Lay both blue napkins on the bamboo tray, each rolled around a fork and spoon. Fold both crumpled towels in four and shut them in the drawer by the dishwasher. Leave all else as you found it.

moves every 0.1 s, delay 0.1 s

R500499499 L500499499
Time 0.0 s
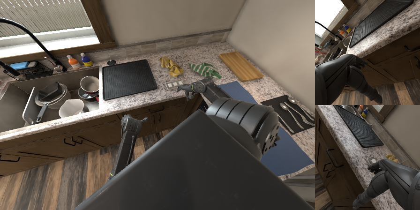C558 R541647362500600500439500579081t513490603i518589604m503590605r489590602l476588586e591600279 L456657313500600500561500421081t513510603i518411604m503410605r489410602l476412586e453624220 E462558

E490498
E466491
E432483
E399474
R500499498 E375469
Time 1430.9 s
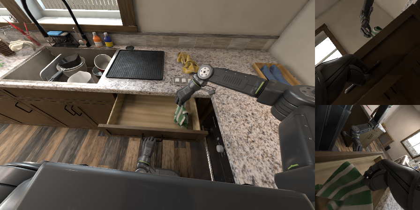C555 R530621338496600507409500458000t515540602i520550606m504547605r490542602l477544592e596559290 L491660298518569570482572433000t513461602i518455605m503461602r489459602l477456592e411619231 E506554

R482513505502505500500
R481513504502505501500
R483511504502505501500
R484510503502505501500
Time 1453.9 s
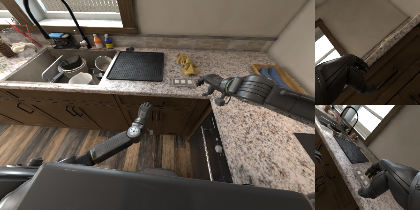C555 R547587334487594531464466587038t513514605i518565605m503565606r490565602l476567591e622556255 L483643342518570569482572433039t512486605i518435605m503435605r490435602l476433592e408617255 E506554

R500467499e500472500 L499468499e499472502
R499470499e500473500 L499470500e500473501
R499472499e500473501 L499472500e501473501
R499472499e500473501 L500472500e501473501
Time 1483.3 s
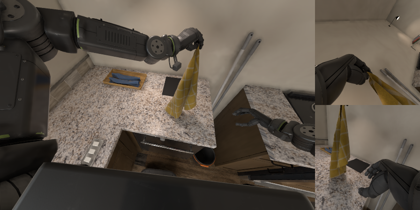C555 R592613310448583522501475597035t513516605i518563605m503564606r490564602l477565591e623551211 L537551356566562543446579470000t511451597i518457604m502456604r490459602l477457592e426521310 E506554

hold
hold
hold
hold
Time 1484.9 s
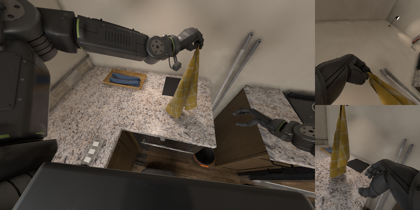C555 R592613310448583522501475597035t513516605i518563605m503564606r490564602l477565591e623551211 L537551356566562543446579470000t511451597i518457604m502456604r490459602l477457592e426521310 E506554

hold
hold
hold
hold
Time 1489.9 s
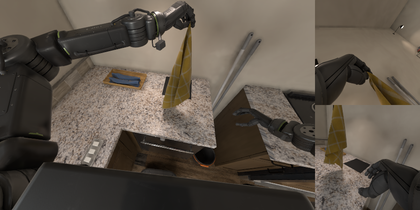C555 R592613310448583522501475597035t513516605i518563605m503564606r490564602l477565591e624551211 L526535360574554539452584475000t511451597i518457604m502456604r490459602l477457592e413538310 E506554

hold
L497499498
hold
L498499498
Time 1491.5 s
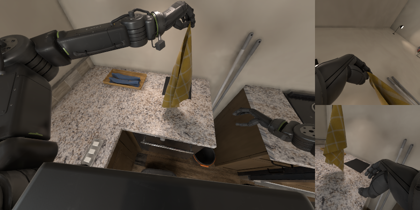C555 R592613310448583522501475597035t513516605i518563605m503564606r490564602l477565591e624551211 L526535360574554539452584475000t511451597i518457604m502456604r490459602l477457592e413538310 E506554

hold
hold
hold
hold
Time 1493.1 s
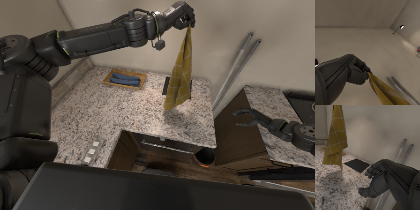C555 R592613310448583522501475597035t513516605i518563605m503564606r490564602l477565591e624551211 L526535360574554539452584475000t511451597i518457604m502456604r490459602l477457592e413538310 E506554

hold
hold
hold
hold
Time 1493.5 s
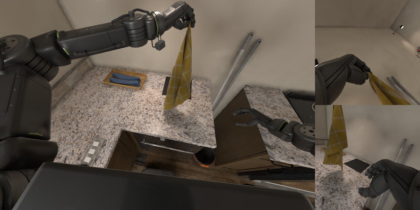C555 R592613310448583522501475597035t513516605i518563605m503564606r490564602l477565591e624551211 L526535360574554539452584475000t511451597i518457604m502456604r490459602l477457592e413538310 E506554

hold
hold
hold
hold
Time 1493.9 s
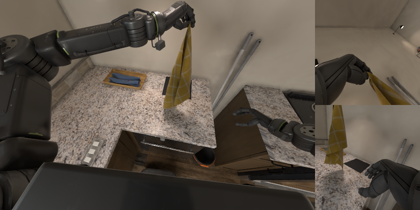C555 R592613310448583522501475597035t513516605i518563605m503564606r490564602l477565591e624551211 L526535360574554539452584475000t511451597i518457604m502456604r490459602l477457592e413538310 E506554

hold
hold
hold
hold
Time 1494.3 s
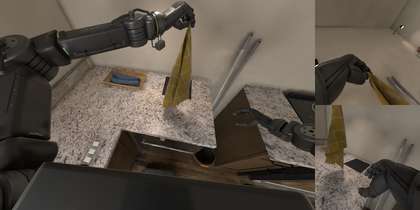C555 R592613310448583522501475597035t513516605i518563605m503564606r490564602l477565591e624551211 L526535360574554539452584475000t511451597i518457604m502456604r490459602l477457592e413538310 E506554

hold
hold
hold
hold
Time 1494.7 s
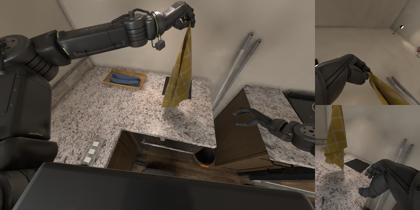C555 R592613310448583522501475597035t513516605i518563605m503564606r490564602l477565591e624551211 L526535360574554539452584475000t511451597i518457604m502456604r490459602l477457592e413538310 E506554

hold
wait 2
R499500500
R498501502499500499500
R497503505498499497500
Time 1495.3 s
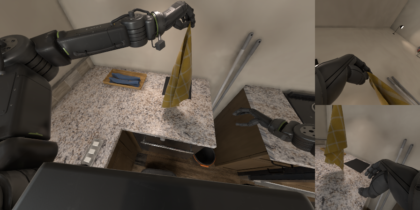C555 R592613310448583522501475597035t513516605i518563605m503564606r490564602l477565591e624551211 L526535360574554539452584475000t511451597i518457604m502456604r490459602l477457592e413538310 E506554

R494505510498499496500
R490508515498498496500
R486511521498498496500
R479513525499498497500
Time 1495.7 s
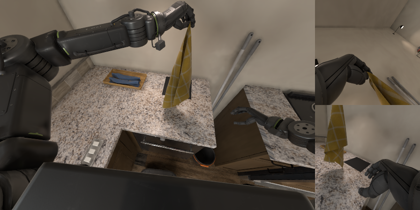C555 R591614313451585519499477597035t513516605i518563605m503564606r490564602l477565591e625550216 L526535360574554539452584475000t511451597i518457604m502456604r490459602l477457592e413538310 E506554

R471514529500498499500
R462515532502499502500
R452515533504499507500e497526544
R444515531506500513500e493539539
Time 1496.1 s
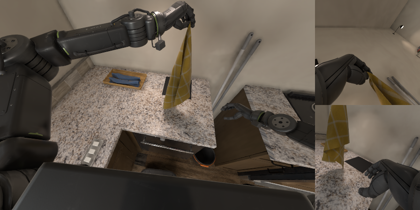C555 R583619322452586517496478598035t513516605i518563605m503564606r490564602l477565591e626554229 L526535360574554539452584475000t511451597i518457604m502456604r490459602l477457592e413538310 E506554

R439514527508501519500e489554530
R438513520508503524500e485562519
R443511513507505528500e479567507
R452509505506507531500e475568495
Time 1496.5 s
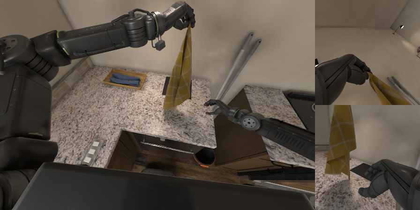C555 R563624332437574523501471596035t513516605i518563605m503564606r490564602l477565591e623568240 L526535360574554539452584475000t511451597i518457604m502456604r490459602l477457592e413538310 E506554

R464510498504509533500e470568482
R478513490502511533500e467564470
R491518483500512530500e464558460
R504523476498513527500e463549452
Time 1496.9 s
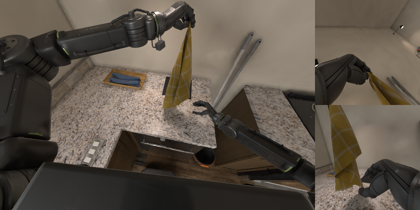C555 R549627334417546532520470593035t513516605i518563605m503564606r490564602l477565591e615590236 L526535360574554539452584475000t511451597i518457604m502456604r490459602l477457592e413538310 E506554

R513527470496514523500e462540448
R520531465494513520500e464530446
R523532462493513516500e466521448
R524532462492511512500e469514453
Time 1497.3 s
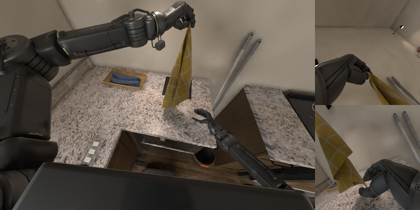C555 R552634326413523544541482590035t513516605i518563605m503564606r490564602l477565591e603604220 L526535360574554539452584475000t511451597i518457604m502456604r490459602l477457592e413538310 E506554

R522528464492510509500e474508460
R519524469492507506500e479504468
R514518476494505504500
R508510484496503502500
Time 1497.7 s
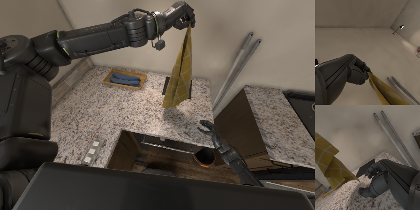C555 R560644314416517552552496585035t513516605i518563605m503564606r490564602l477565591e594607205 L526535360574554539452584475000t511451597i518457604m502456604r490459602l477457592e413538310 E506554

R503505492
hold
hold
hold
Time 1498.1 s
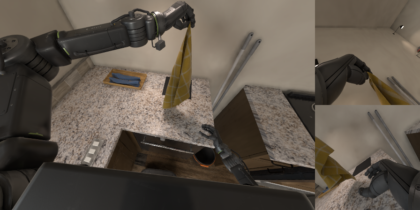C555 R563647310418517554555500584035t513516605i518563605m503564606r490564602l477565591e592607202 L526535360574554539452584475000t511451597i518457604m502456604r490459602l477457592e413538310 E506554

hold
hold
hold
hold
R494500504501502501500m500499500r500499500
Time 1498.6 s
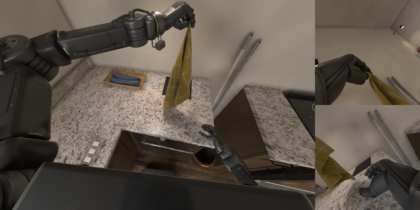C555 R563647310418517554555500584035t513516605i518563605m503564606r490564602l477565591e592607202 L526535360574554539452584475000t511451597i518457604m502456604r490459602l477457592e413538310 E506554

R487500510501503501500t500501500i500499500r500498500l500499500
R478501518502505502500t500506499i500497499m500498499
R471502524502506502500t500501500i500499500m500499500r500498500l500498500
R466503529502506503500t500505500i500497500m500498500
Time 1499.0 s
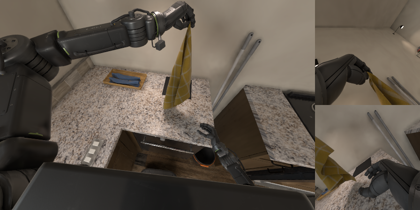C555 R559647314419516556557500582033t513517604i518562605m503563605r490563602l477565591e588610203 L526535360574554539452584475000t511451597i518457604m502456604r490459602l477457592e413538310 E506554

R464503530502506502500t500499500i500499500r500498500l500498500
R464502530t500505499i500498499r500499500
R464502529501503501500t500499500i500501500r500499500
R464501529i500500501m500499500r500499500l500499500
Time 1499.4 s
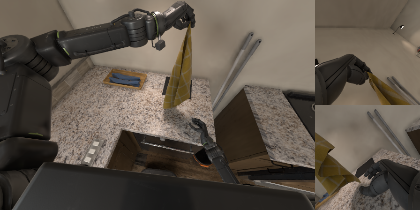C555 R548648324422512562562500578028t513520604i518560605m503561605r490561602l477563591e576619209 L526535360574554539452584475000t511451597i518457604m502456604r490459602l477457592e413538310 E506554

R465501529t500499501i500499501m500498500l500499500
R467501526t500504500i500499500r500499500
R470501523t500501500i500499500l500499500
R476501517
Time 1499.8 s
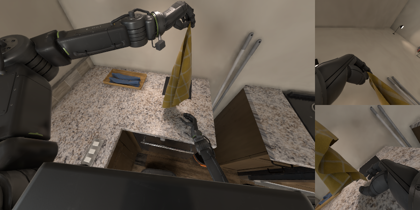C555 R537649334423511563563500577027t513520605i518559606m503559605r490560602l477562591e567624218 L526535360574554539452584475000t511451597i518457604m502456604r490459602l477457592e413538310 E506554

R482500513
R490499507t500499500
hold
hold
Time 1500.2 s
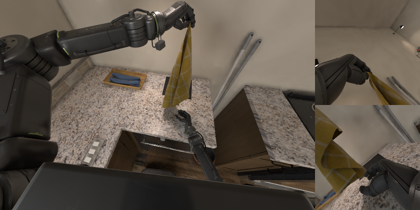C555 R530649339423511563563500577026t513520604i518559606m503559605r490560602l477561591e562626223 L526535360574554539452584475000t511451597i518457604m502456604r490459602l477457592e413538310 E506554

hold
hold
hold
R500500499
R501500499
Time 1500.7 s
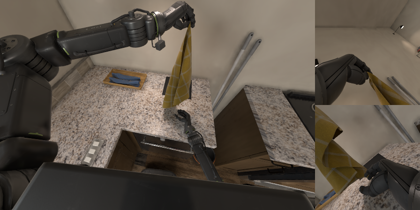C555 R530649339423511563563500577026t513520604i518559606m503559605r490560602l477561591e562626223 L526535360574554539452584475000t511451597i518457604m502456604r490459602l477457592e413538310 E506554

hold
hold
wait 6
R499501500500497500500t500499500m500501500
R499503501500493500500t500498500i500501500m500502500r500501500l500502500
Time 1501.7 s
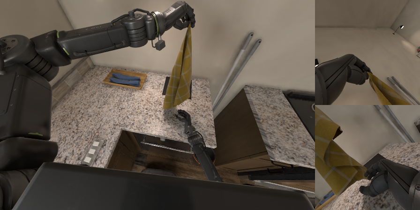C555 R530649339423511563563500577026t513520604i518559606m503559605r490560602l477561591e562626223 L526535360574554539452584475000t511451597i518457604m502456604r490459602l477457592e413538310 E506554

R498505502501488501500
R497506503501485501500t500498500i500502500r500502500
R497505504501485501500m500501500
R497504505500486501500l500501500
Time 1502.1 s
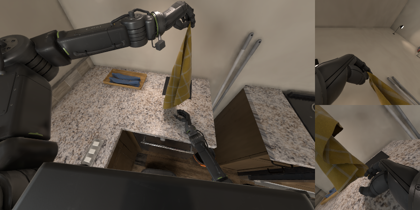C555 R529651340417510554555500584030t513518604i518560606m503561605r490561602l477563591e570624228 L526535360574554539452584475000t511451597i518457604m502456604r490459602l477457592e413538310 E506554

R496503506500490501500
R495502506500493500500
R494500509
R493498511
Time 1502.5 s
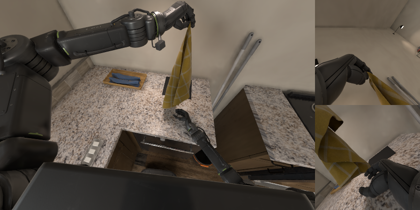C555 R527652342410509543543500590031t513518604i518561606m503561605r490562602l477564591e576622236 L526535360574554539452584475000t511451597i518457604m502456604r490459602l477457592e413538310 E506554

R494496510
R496494506
R498491503
R499488500
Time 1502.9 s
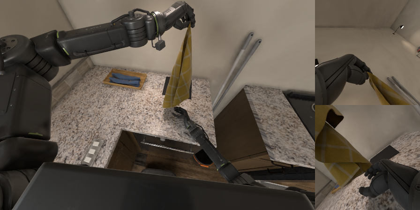C555 R525651345410509542542500591031t513518604i518561606m503561605r490562602l477564591e576622240 L526535360574554539452584475000t511451597i518457604m502456604r490459602l477457592e413538310 E506554

R500485499
R500484499
R500484499
R500484499
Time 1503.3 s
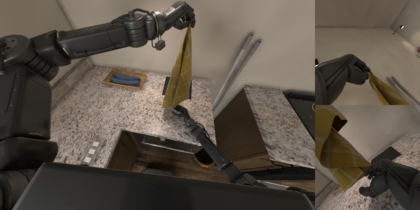C555 R525647345410510542542500591031t513518604i518561606m503561605r490562602l477564591e578621240 L526535360574554539452584475000t511451597i518457604m502456604r490459602l477457592e413538310 E506554

R500486499
R499487499
R499490499
R500492499
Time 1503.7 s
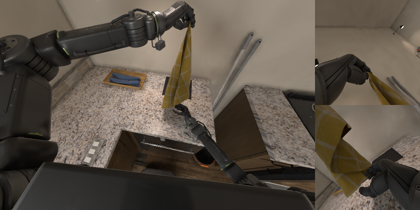C555 R525642345410510542542500591031t513518604i518561606m503561605r490562602l477564591e580620239 L526535360574554539452584475000t511451597i518457604m502456604r490459602l477457592e413538310 E506554

hold
hold
hold
hold
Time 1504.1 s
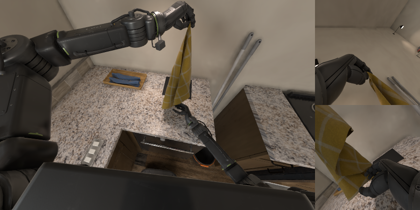C555 R525641346410510542542500591031t513518604i518561606m503561605r490562602l477564591e581620239 L526535360574554539452584475000t511451597i518457604m502456604r490459602l477457592e413538310 E506554

hold
R499499499
hold
hold
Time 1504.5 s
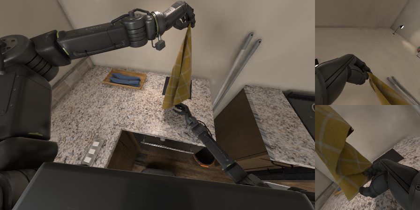C555 R525641346410509542542500591031t513518604i518561606m503561605r490562602l477564591e581620239 L526535360574554539452584475000t511451597i518457604m502456604r490459602l477457592e413538310 E506554

hold
hold
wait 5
R500499501500499500500t500499500
R500499503500497500500i500501500m500501500r500501500l500501500
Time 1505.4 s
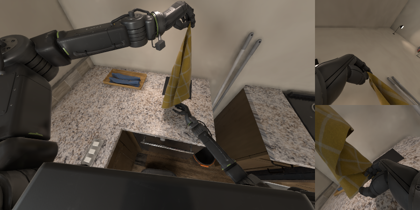C555 R525641346410509542542500591031t513518604i518561606m503561605r490562602l477564591e581620239 L526535360574554539452584475000t511451597i518457604m502456604r490459602l477457592e413538310 E506554

R501498506500495501500
R500499507500494501500t500499500
R500498507500494500500
R498498504500493500500
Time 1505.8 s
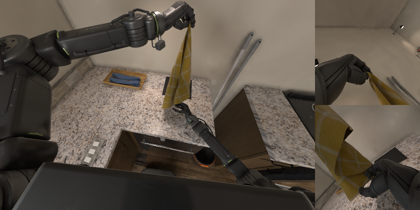C555 R525640348407509537537500593033t512517604i518562606m503562605r490563602l477564591e584618243 L526535360574554539452584475000t511451597i518457604m502456604r490459602l477457592e413538310 E506554

R495498501500493500500
R493498499500493500500e505494513
R491498498500495500500
R492498497
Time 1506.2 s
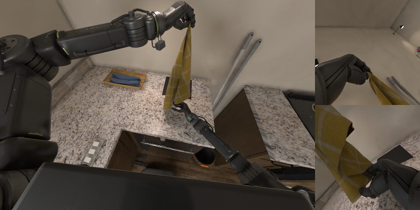C555 R523640348405508530530500595033t512516604i518562606m503562605r490563602l477564591e586615248 L526535360574554539452584475000t511451597i518457604m502456604r490459602l477457592e413538310 E506554

R492499496
R494499495500499500500
R495499495
R497499495
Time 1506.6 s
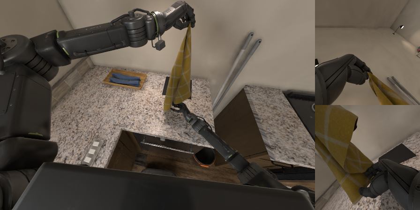C555 R521640347404509528528500596033t512516604i518562606m503562605r490563602l477564591e586615248 L526535360574554539452584475000t511451597i518457604m502456604r490459602l477457592e413538310 E506554

R498499496
hold
hold
hold
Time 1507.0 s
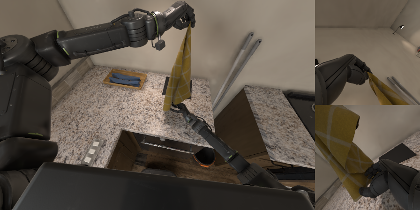C555 R520640346404508528528500596033t512516604i518562606m503562605r490563602l477564591e586615248 L526535360574554539452584475000t511451597i518457604m502456604r490459602l477457592e413538310 E506554

hold
hold
hold
hold
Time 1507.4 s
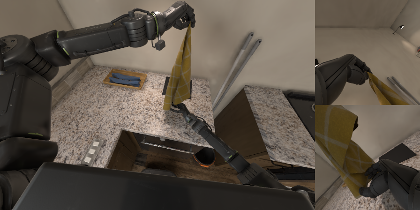C555 R521640346404508528528500596033t512516604i518562606m503562605r490563602l477564591e586615248 L526535360574554539452584475000t511451597i518457604m502456604r490459602l477457592e413538310 E506554

hold
hold
hold
hold
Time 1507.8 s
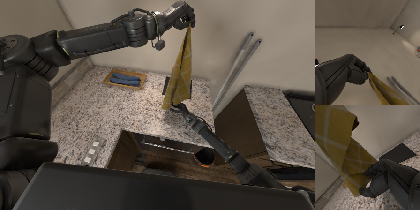C555 R521640346404508528528500596033t512516604i518562606m503562605r490563602l477564591e586615248 L526535360574554539452584475000t511451597i518457604m502456604r490459602l477457592e413538310 E506554

hold
hold
hold
hold
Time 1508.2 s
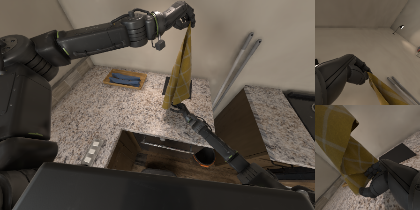C555 R521640346404508528528500596033t512516604i518562606m503562605r490563602l477564591e586615248 L526535360574554539452584475000t511451597i518457604m502456604r490459602l477457592e413538310 E506554

hold
hold
hold
hold
hold
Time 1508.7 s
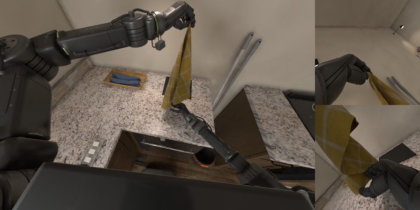C555 R521640346404508528528500596033t512516604i518562606m503562605r490563602l477564591e586615248 L526535360574554539452584475000t511451597i518457604m502456604r490459602l477457592e413538310 E506554

hold
hold
hold
hold
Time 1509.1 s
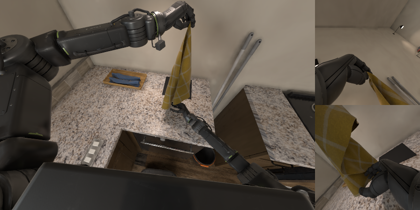C555 R521640346404508528528500596033t512516604i518562606m503562605r490563602l477564591e586615248 L526535360574554539452584475000t511451597i518457604m502456604r490459602l477457592e413538310 E506554

hold
hold
hold
hold
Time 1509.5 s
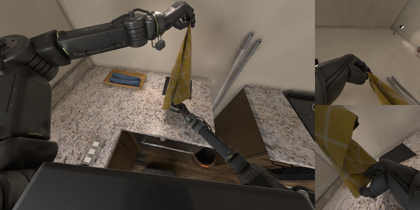C555 R521640346404508528528500596033t512516604i518562606m503562605r490563602l477564591e586615248 L526535360574554539452584475000t511451597i518457604m502456604r490459602l477457592e413538310 E506554

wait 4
R500501499500500501500
R500504499501500504500t500499500i500501500m500501500r500501500l500501500
R500508500502500507500
R500511500503500510500t500498500i500502500m500502500r500502500l500502500
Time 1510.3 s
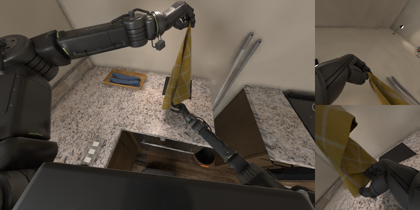C555 R521640346404506528528500596034t512516604i518563606m503563605r490563602l477565591e585616248 L526535360574554539452584475000t511451597i518457604m502456604r490459602l477457592e413538310 E506554

R501512500504500511500
R501513500504500512500
R501512501503500511500r500501500
R500511501503500510500t500499500i500501500m500501500l500501500
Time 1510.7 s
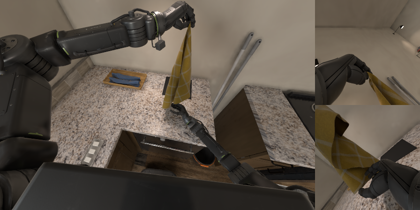C555 R521644347404493527527500596037t512515604i518564606m503564605r490565602l477566591e579619248 L526535360574554539452584475000t511451597i518457604m502456604r490459602l477457592e413538310 E506554

R500508500502501508500
R500506499502501506500
R500503499
hold
